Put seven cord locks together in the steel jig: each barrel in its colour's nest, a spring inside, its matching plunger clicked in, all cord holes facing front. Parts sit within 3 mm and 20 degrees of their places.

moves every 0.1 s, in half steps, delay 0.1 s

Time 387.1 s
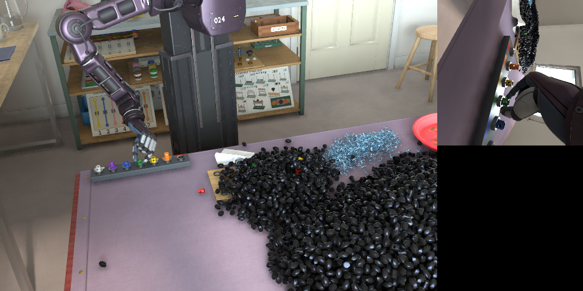C530 R427674545473568432592496460009t512524604i513554606m505536562r492534555l482533550e389583578

hold
hold
hold
hold
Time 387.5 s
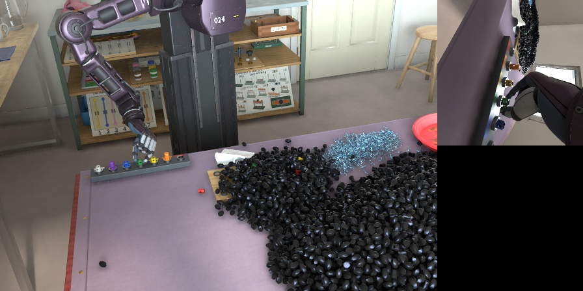C530 R427674545473568432592496460009t512524604i513554606m505536562r492534555l482533550e389583578

hold
hold
hold
hold
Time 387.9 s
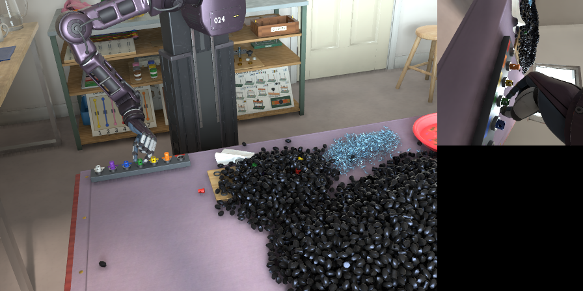C530 R427674545473568432592496460009t512524604i513554606m505536562r492534555l482533550e389583578

hold
hold
hold
hold
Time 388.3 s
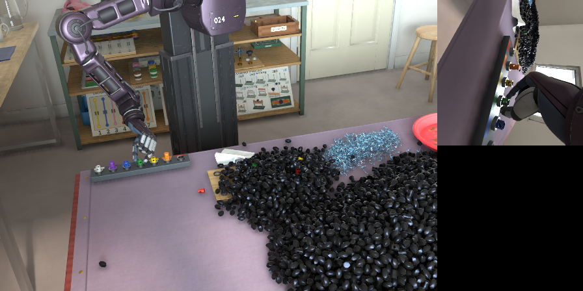C530 R427674545473568432592496460009t512524604i513554606m505536562r492534555l482533550e389583578

hold
hold
hold
hold
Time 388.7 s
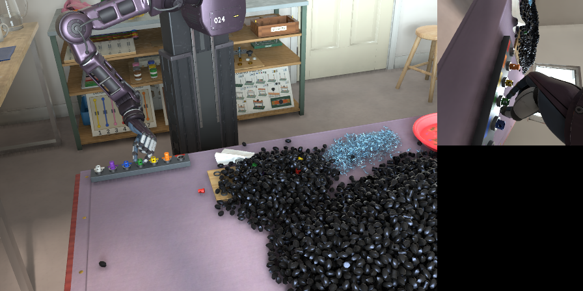C530 R427674545473568432592496460009t512524604i513554606m505536562r492534555l482533550e389583578

hold
hold
hold
hold
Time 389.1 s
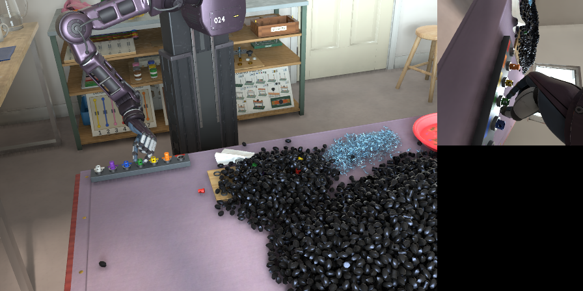C530 R427674545473568432592496460009t512524604i513554606m505536562r492534555l482533550e389583578

hold
hold
hold
R503492499
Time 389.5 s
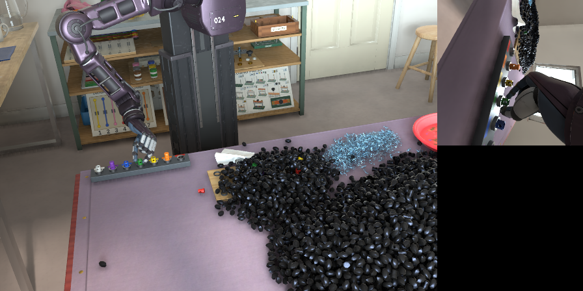C530 R427674545473568432592496460009t512524604i513554606m505536562r492534555l482533550e389583578

R503484499
R502474501
R502468501t500501500i500499500
R507456499502498501500t500503499i500496499m500500499r500500499l501500500
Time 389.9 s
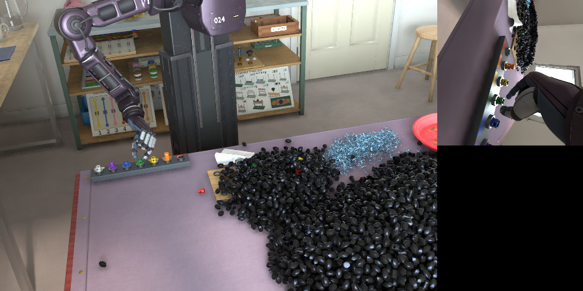C530 R427670545473568432592496460009t512524604i513554606m505536562r492534555l482533550e390579575

R517448496506496501500t500501500i500499500m500501500r500499500
R543452490513490499500t500502499i500497499m500500499r500500499
R572466483520486500500t500501500m500500499l500500499
R594482477526482500500m500500498r500500499
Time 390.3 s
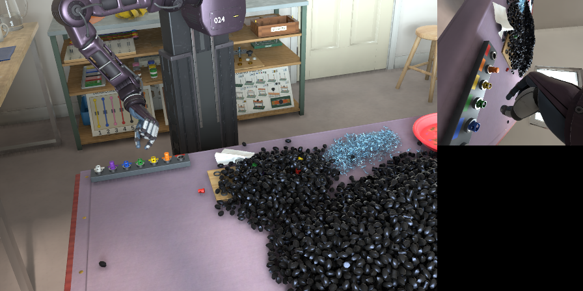C530 R435661543477574437594500465005t513527604i513551605m505536561r492534555l482533549e394568569

R603492477529482499500r500500499l500500499
R594494479524484499500r500500499l500500499
R581496482520484498500
R572498483518486499500
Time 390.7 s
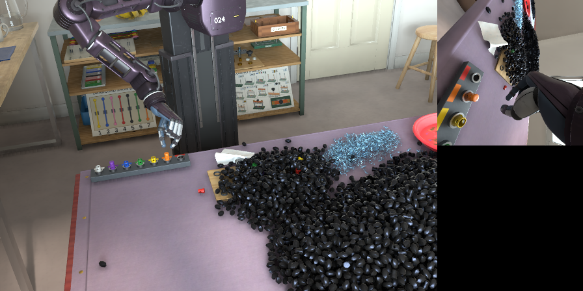C530 R454660539483584448597505477004t513527604i513550605m505537560r492534554l482533548e393572570

R571498482518488499500
R575498482520488498500
R581498482520484498500i500501500m500500502r500500502l500500502
R593500481524482499500t500501500m500500501r500500501l500500501
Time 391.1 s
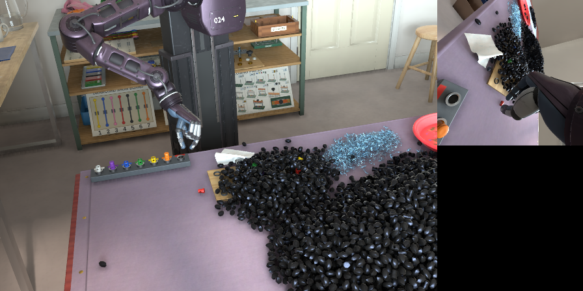C530 R468660535488590458599506486004t513527604i513550604m505537560r492534554l482533548e393591574

R603500477526480500500
R613498474529478499500m500500499r500500499l500500499
R615496475529478499500
R615496475530480500500m500500499
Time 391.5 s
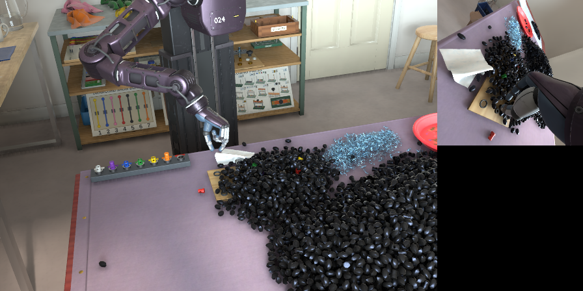C530 R490661530493597475600507502004t513528604i513551604m505537561r492534554l482533549e410608565

R613496474529480499500r500500499
R613496474529480497500
R613498474529480499500
R608502476527480498500
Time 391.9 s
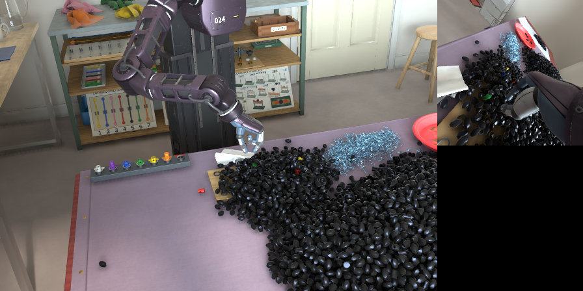C530 R513660525496600496598505517004t513528604i513551604m505537560r492534553l482533548e436615555

R600508479524482499500e633488469
R580522482522486500500e617482480
R556534485517488501500e605484493
R529540493511494500500
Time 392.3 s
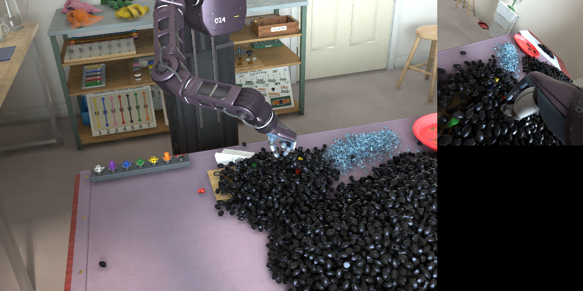C530 R530664522496599512596501529004t513528604i513551604m505537560r492534553l482533548e461613551

R509538499
R499526502
hold
hold
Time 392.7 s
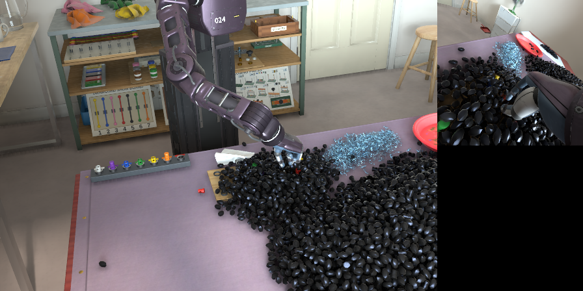C530 R531670521496599514595500530004t513528604i513551604m505537560r492534553l482533548e466613552

hold
hold
hold
hold
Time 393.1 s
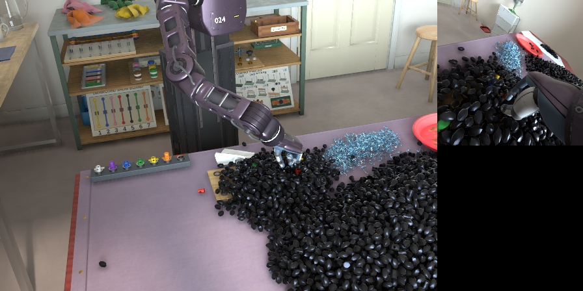C530 R531670521496599514595500530004t513528604i513551604m505537560r492534553l482533548e466613552

R499498502
hold
hold
R499500502
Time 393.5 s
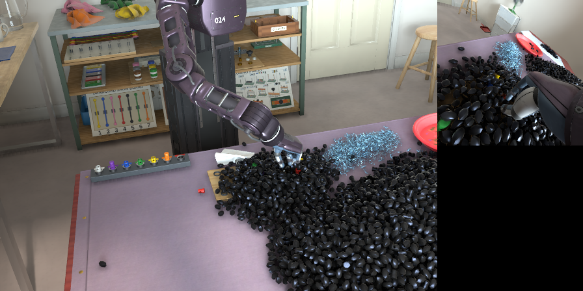C530 R531670521496599514595500530004t513528604i513551604m505537560r492534553l482533548e466613552

hold
hold
hold
hold
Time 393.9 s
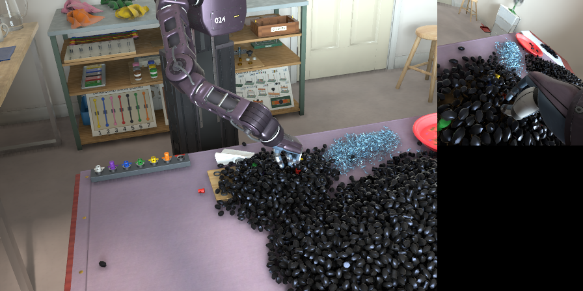C530 R531670521496599514595500530004t513528604i513551604m505537560r492534553l482533548e466613552

R501498503
hold
hold
hold
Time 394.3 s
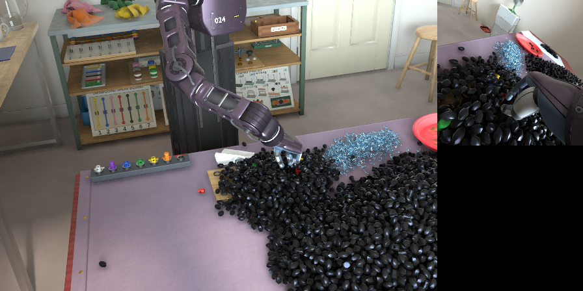C530 R531670521496599514595500530004t513528604i513551604m505537560r492534553l482533548e466613552

hold
hold
hold
hold
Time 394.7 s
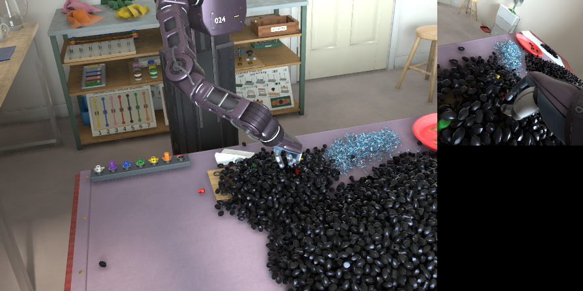C530 R531670521496599514595500530004t513528604i513551604m505537560r492534553l482533548e466613552

hold
hold
hold
hold
hold
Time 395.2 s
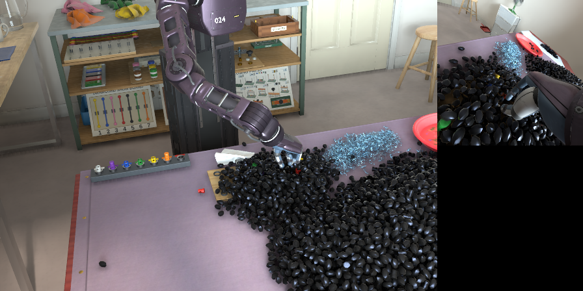C530 R531670521496599514595500530004t513528604i513551604m505537560r492534553l482533548e466613552

hold
hold
hold
hold
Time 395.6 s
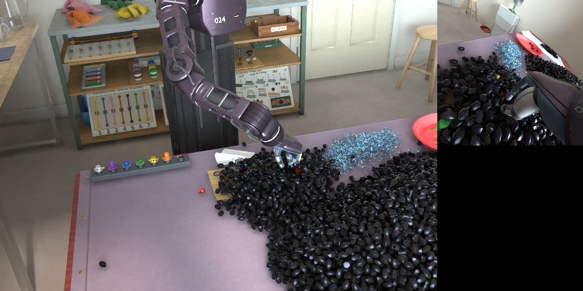C530 R531670521496599514595500530004t513528604i513551604m505537560r492534553l482533548e466613552

hold
hold
R499500502
R500508500510508502500
R500516496522518505500
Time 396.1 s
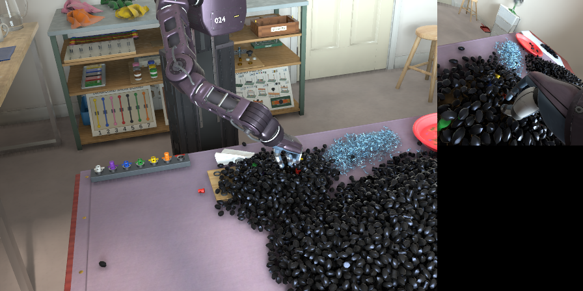C530 R531671521496599516596500528004t513528604i513551604m505537560r492534553l482533548e467613552

R501518494528524505500
R500518496525524506500
R499514502517514505500
R499510506
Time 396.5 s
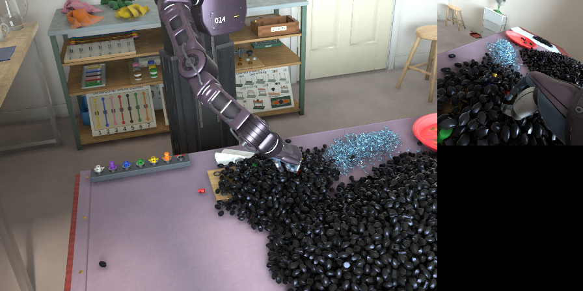C530 R531674521496594534599500514004t513528604i513551604m505537560r492534553l482533548e477610552

R499508506
R499508506
R499508508
R499508508
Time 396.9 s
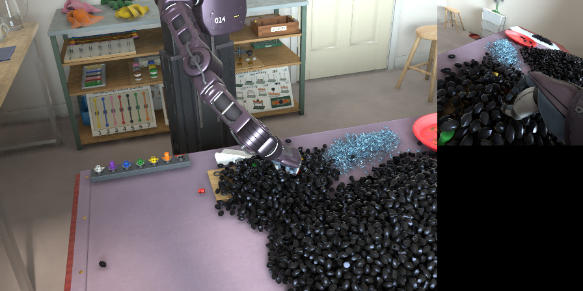C530 R530676522495594534599500514004t513528604i513551604m505537560r492534553l482533548e478610553

hold
hold
hold
hold
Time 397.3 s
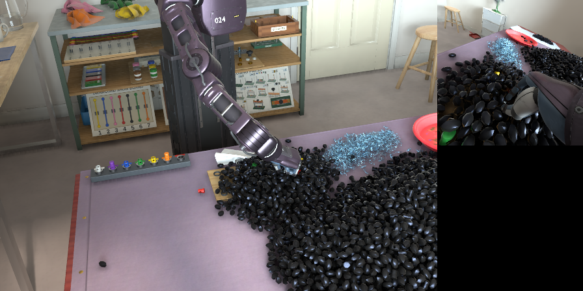C530 R530677522495594534599500514004t513528604i513551604m505537560r492534553l482533548e478611553

R500502504
hold
R501502507
R501502507
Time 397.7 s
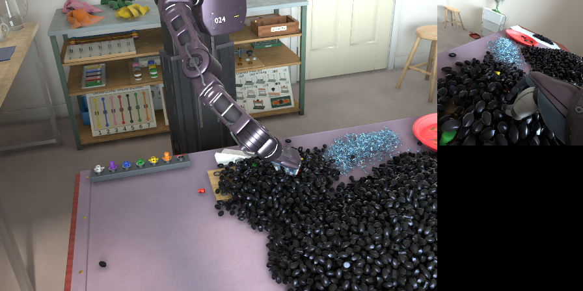C530 R530677523495594534599500514004t513528604i513551604m505537560r492534553l482533548e477611553

hold
hold
hold
hold
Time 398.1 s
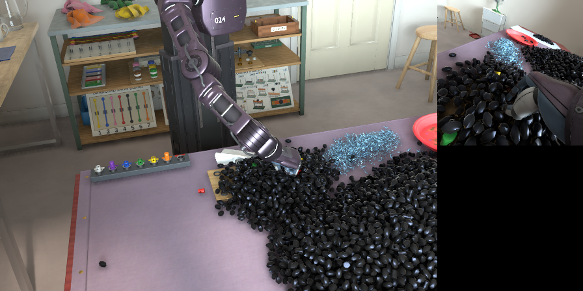C530 R530677523495594534599500514004t513528604i513551604m505537560r492534553l482533548e477612554

hold
R502498505t500503500i500499501m500500502r500500502l500500502
hold
Rt500503501i500498501
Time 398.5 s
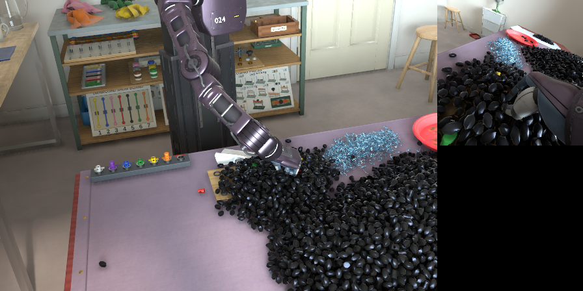C530 R531677523495594534599500514001t513530604i513550605m505537562r492534555l482533550e476612554

Rt500503500i500496500
Rt500504500i500496500
Rt500505500i501495500
Rt500503499i500498499
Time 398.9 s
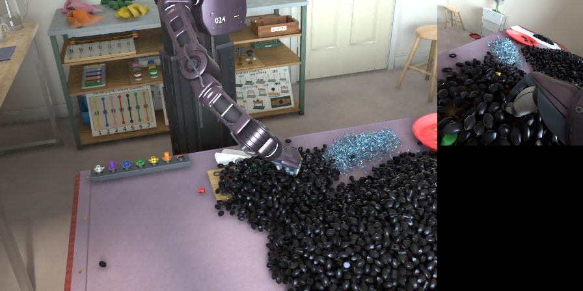C530 R531677523495594534599500514000t513531605i513547606m505537562r492534555l482533550e476612554

Rt500504499i500496499m500500499r500500499l501500499
Rt500505499m500500498
Ri501496499l500500498
hold
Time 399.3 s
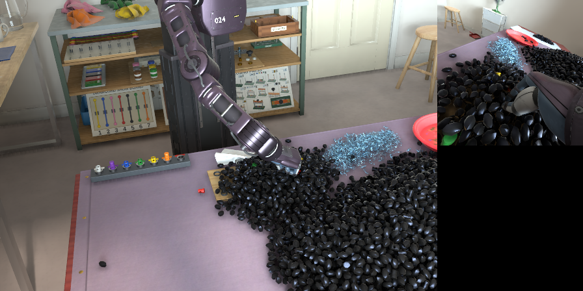C530 R531677523495594534599500514000t512532605i513547606m505537560r492534554l482533549e476612554

hold
hold
hold
hold
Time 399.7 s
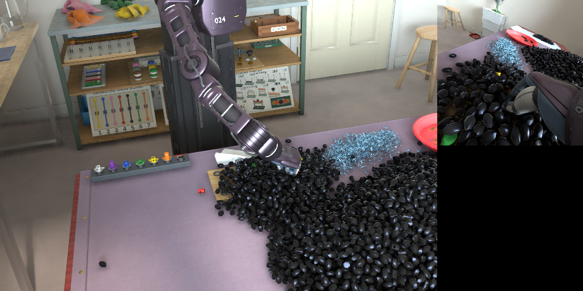C530 R531677523495594534599500514000t512532605i514547606m505537560r492534554l482533548e476612554

hold
hold
hold
hold
hold
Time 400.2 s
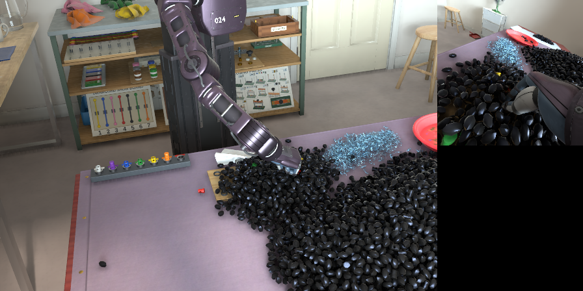C530 R531677523495594534599500514000t512532605i514547606m505537560r492534554l482533548e476612554

hold
hold
hold
hold
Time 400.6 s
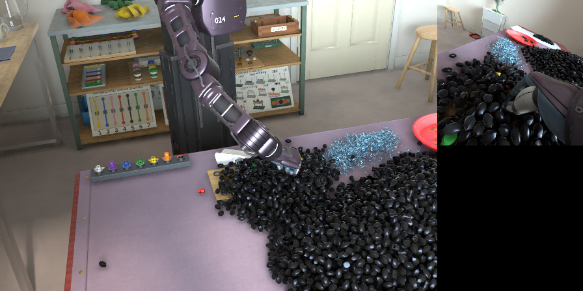C530 R531677523495594534599500514000t512532605i514547606m505537560r492534554l482533548e476612554

hold
hold
hold
hold
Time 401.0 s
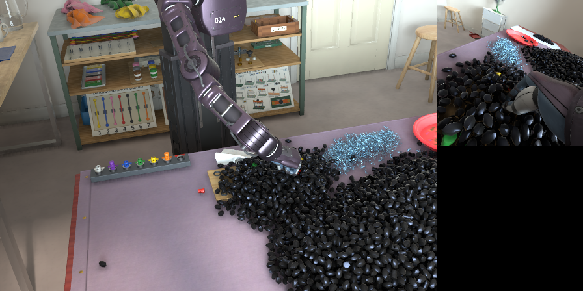C530 R531677523495594534599500514000t512532605i514547606m505537560r492534554l482533548e476612554

hold
hold
hold
hold
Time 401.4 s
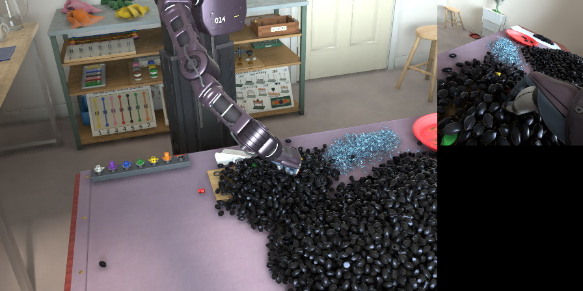C530 R531677523495594534599500514000t512532605i514547606m505537560r492534554l482533548e476612554

hold
hold
hold
R500498500
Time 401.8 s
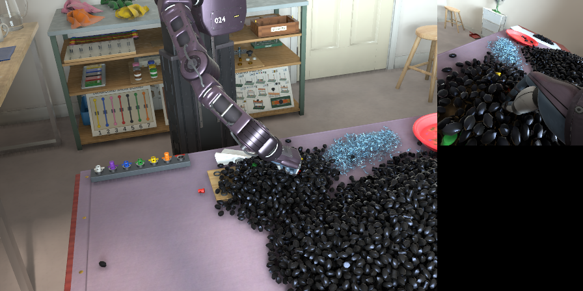C530 R531677523495594534599500514000t512532605i514547606m505537560r492534554l482533548e476612554

R501496498
R502494496
R502494494
R502492494
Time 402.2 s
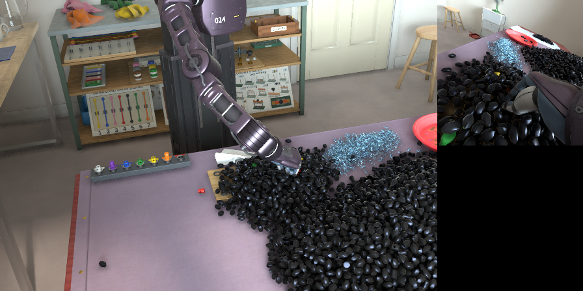C530 R531677522495594534599500514000t512532605i514547606m505537560r492534554l482533548e478610553

R502488494
R500484496
R496480498
R493476501
